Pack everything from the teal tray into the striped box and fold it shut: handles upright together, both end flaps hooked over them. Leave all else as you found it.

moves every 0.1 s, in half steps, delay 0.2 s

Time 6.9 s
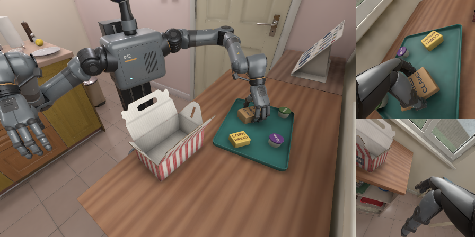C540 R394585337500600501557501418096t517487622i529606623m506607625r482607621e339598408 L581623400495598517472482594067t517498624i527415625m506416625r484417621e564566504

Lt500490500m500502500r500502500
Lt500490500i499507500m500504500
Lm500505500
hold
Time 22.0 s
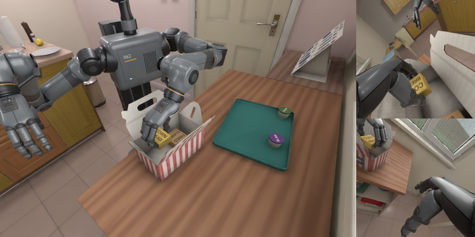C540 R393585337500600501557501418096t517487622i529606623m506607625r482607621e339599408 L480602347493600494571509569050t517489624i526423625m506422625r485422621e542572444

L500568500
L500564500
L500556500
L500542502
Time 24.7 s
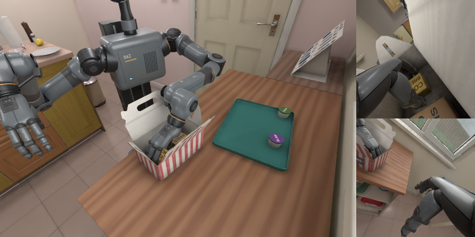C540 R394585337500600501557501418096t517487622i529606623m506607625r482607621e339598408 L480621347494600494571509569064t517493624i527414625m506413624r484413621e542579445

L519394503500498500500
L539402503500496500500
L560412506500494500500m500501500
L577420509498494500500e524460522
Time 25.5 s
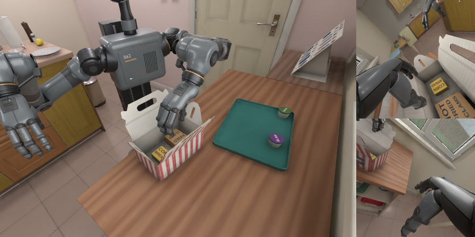C540 R394585337500600501557501418096t517487622i529606623m506607625r482607621e339599408 L499583349493599492567511573063t517493624i527414625m506413625r484413621e549563450

L595454510498490502500
L604474513498490502500
L608502514498490500500e522496531
L606526512498490500500
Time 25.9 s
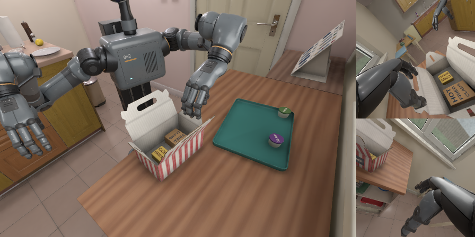C540 R393585337500600501557501418096t517487622i529606623m506607625r482607621e339599408 L519571351493599490562512578063t517493624i527414625m506413625r484413621e552560455

L601544511498490500500
L597554510498492500500
L595556510498492500500
L595556510498490502500
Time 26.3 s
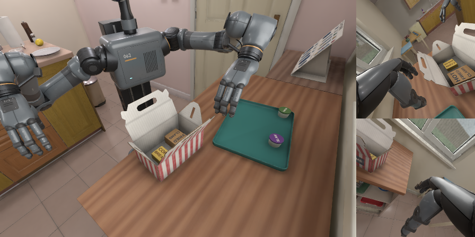C540 R394585337500600501557501418096t517487622i529606623m506607625r482607621e339598409 L541577354493599488556514582063t517493624i527414625m506413625r484413621e556563462

L595556512498490500500
L595556512498492500500
L595556512498492500500
L595556510500490500500
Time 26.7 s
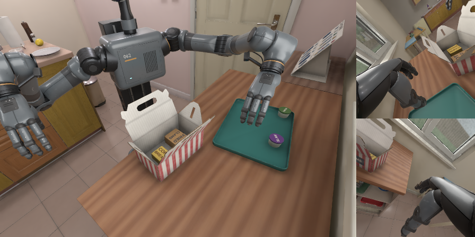C540 R394585337500600501557501418096t517487622i529606623m506607625r482607621e339598409 L562589356492599486551516585063t517493624i527414625m506413625r484413621e557568464

L595554510498490500500
L591550509498492500500
L574540507498492500500
L550528506
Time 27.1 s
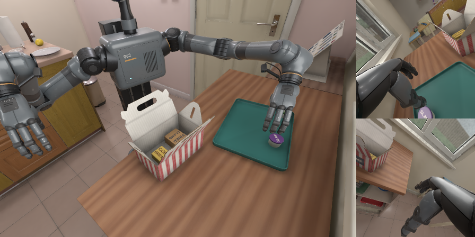C540 R394585337500600500557501418096t517487622i529606623m506607625r482607621e339598409 L583601358492599485545517588063t517493624i527414625m506413625r484413621e555570459

L525514504
L508502501500498498500
hold
hold
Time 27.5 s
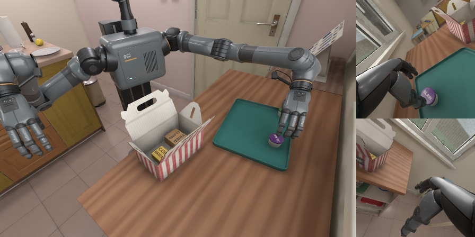C540 R394585337500600501557501418096t517487622i529606623m506607625r482607621e339598409 L592607359492598484542518589063t517493624i527414625m506413625r484413621e552568454

L501518504
L499536506
L499544506
L501542506
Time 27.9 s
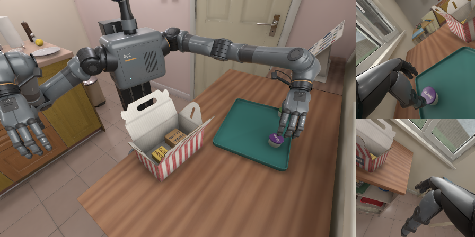C540 R393585337500600501557501418096t517487622i529606623m506607625r482607621e339598409 L592609360493598484542518589063t517493624i527414625m506413625r484413621e553571456

L501540504
L500538502
L500532500
L498528498
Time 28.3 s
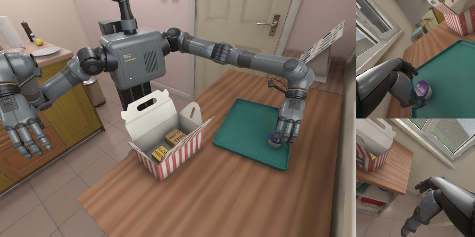C540 R394585337500600501557501418096t517487622i529606623m506607625r482607621e339598409 L592618361493598484542518589063t517493624i527414625m506413625r484413621e553575457

L500516500
hold
hold
hold
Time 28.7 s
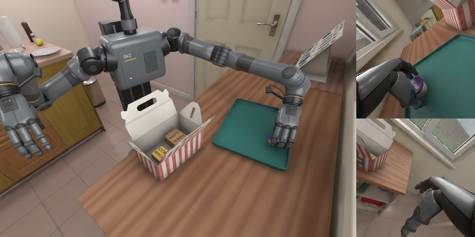C540 R394585337500600501557501418096t517487622i529606623m506607625r482607621e339598409 L592623361493598484541518589063t517493624i527414625m506413625r484413621e552576456

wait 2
Lt500495500i500503500m500505500r500505500
hold
Lt500495500i500503500m500505500
Lt500496500i500504500m500505500r500505500
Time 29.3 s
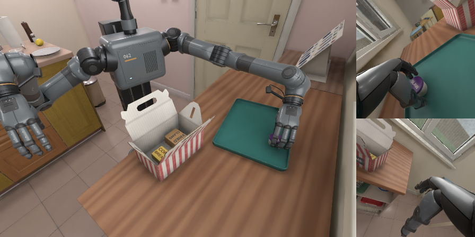C540 R394585337500600501557501418096t517487622i529606623m506607625r482607621e339598409 L592623361493598484542518589060t517491624i527415625m506415625r484416621e552576456

Lt500496500i500504500m500505500r500505500
Lt500496500i500504500m500505500r500505500
Lt500496500i500505500m500506500r500505500
Lt500496500i500505500m500506500r500505500
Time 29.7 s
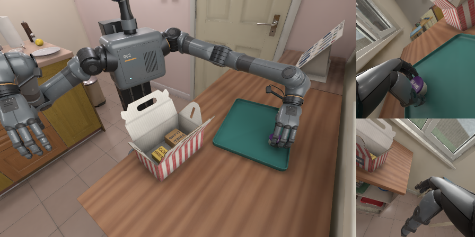C540 R393585337500600501557501418096t517487622i529606623m506607625r482607621e339598409 L592623361493598484542518589050t517486624i527419625m506421625r485421621e552576456

Lt500501500i499506500m500501500r500505500
Li499506500r500506500
Lt500499499i500502499m500502499
Lt500493499i500502499m500503499
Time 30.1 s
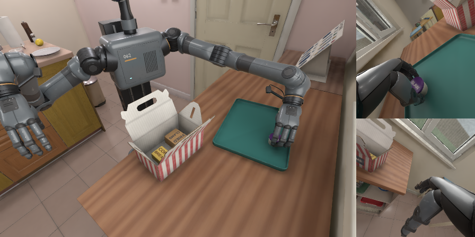C540 R393585337500600501557501418096t517487622i529606623m506607625r482607621e339598409 L592623361493598484542518589045t517486624i526425625m506424625r485427621e552576456

Lt500492499m500503499
Li500502500r500501500
hold
Li500503500
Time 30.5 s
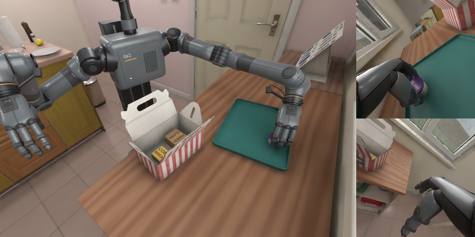C540 R394585337500600501557501418096t517487622i529606623m506607625r482607621e339598409 L592623361493598484542518589043t517485623i526425625m506425625r485431621e552576456

Lt501495500
L500488500e505490503
L500466500e509480505
L500442502
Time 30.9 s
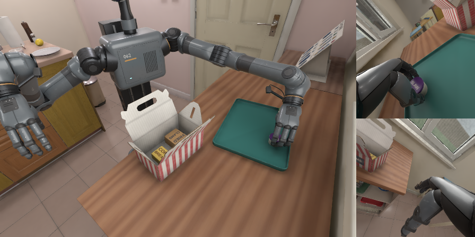C540 R394585337500600501557501418096t517487622i529606623m506607625r482607621e339598409 L592623361493598484542518589043t517485623i526425625m506425625r485431621e552576456

L498426500
L488418500500502500500
L465412496500504500500
L442420494502506500500
